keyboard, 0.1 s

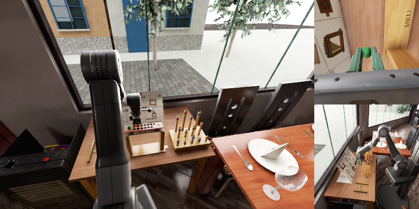R -133 630 608, 0 100 0, 18 0 -98, 17. Base. Camera 766, 0 59 81, 100 0 0

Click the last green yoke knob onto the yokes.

> d9 r22 s5 x17
